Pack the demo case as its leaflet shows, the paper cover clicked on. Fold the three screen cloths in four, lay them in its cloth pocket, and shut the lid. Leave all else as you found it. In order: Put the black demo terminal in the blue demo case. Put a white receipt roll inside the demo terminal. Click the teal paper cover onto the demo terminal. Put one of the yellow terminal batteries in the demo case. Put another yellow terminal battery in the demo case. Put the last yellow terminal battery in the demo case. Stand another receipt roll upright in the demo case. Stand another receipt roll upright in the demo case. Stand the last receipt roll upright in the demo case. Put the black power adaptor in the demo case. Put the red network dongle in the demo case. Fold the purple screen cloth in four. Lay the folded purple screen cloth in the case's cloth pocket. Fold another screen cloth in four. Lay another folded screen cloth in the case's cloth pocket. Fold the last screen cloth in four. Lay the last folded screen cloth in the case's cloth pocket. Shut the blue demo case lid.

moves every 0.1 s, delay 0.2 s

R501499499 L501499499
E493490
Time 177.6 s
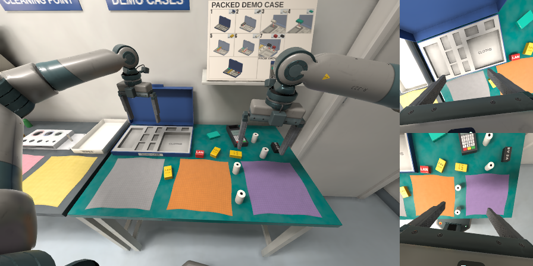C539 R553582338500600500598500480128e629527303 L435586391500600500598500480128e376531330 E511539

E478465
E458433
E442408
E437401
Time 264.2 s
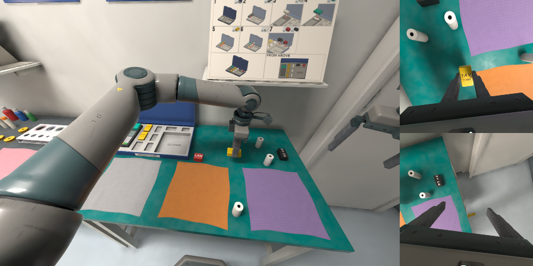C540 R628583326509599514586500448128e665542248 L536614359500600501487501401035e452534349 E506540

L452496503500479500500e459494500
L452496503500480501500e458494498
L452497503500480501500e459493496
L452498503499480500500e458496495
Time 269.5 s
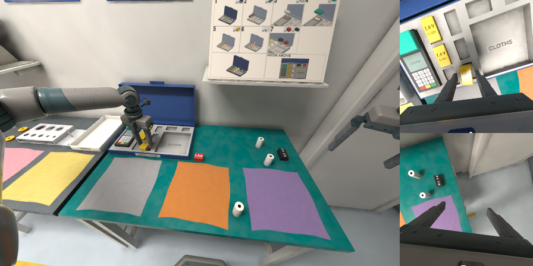C540 R629583326509599514586500448128e665542248 L430622378500600500596500472054e368538322 E506540

hold
hold
L500500499500501500460
L500500499500501500460
L500499499500500500460
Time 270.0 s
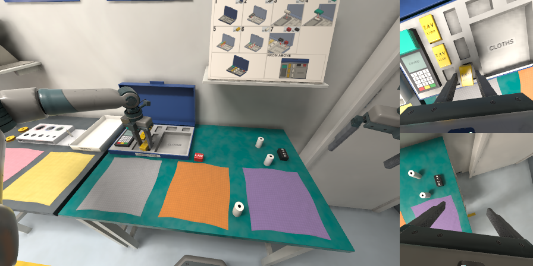C540 R629583326509599514586500448128e665542248 L430623378500600500596500472054e368538322 E506540

L500499500500500500490
L499499500500500499490e502496501
L499499499500500499490e502496501
Le501500501
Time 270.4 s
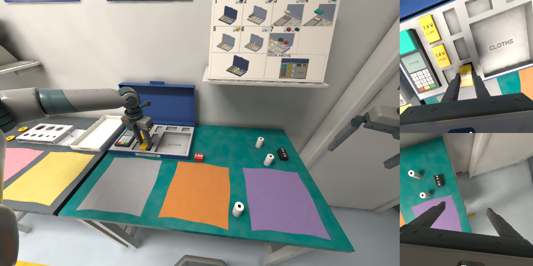C540 R629583326509599514586500448128e665542248 L430623378500600500596500472035e369538322 E506540

hold
hold
hold
L500499499
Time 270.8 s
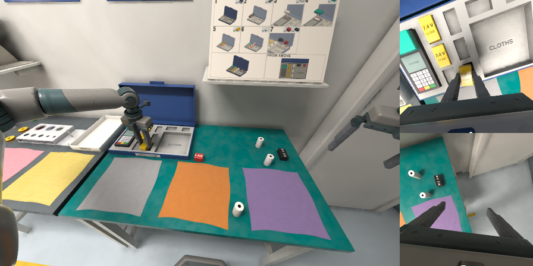C540 R629583326509599514586500448128e665542248 L430623378501600500596500472035e368538322 E506540

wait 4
L500499499
L501499499
hold
hold
hold
L499496499
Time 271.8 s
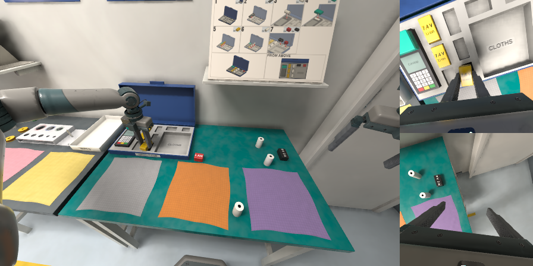C540 R629583326509599514586500448128e665542248 L431623378501600500596500472035e368538322 E506540

L499493499
L498491500
L497491500
L493493501500497500500
L489495501500495500500
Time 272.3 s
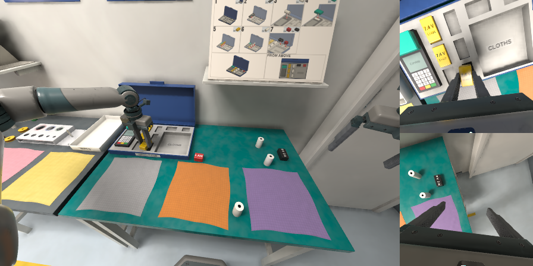C540 R629583326509599514586500448128e665542248 L430621378501600500596499472035e368537321 E506540

L485497501500493500500
L483498502501493501500
L482499502501493501500
L482499502500494500500
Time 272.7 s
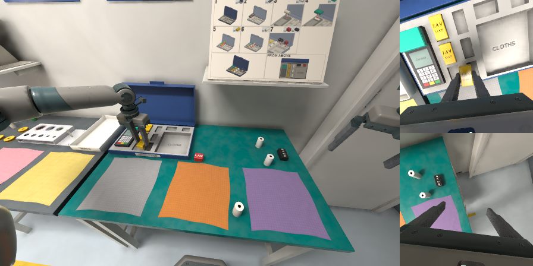C540 R629583326509599514586500448128e666542248 L426620379500600500598500479035e366537319 E506540

L483500502500493500500
L484500502500493500500e496500496
L489501501e498500498
L494502500e500500500
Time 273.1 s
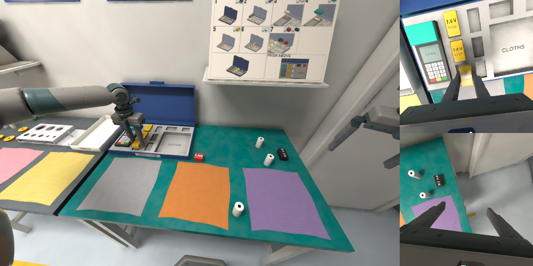C540 R629583326509599514586500448128e666542248 L419620380500600500599500488035e364538317 E506540

Le501501501
hold
hold
hold
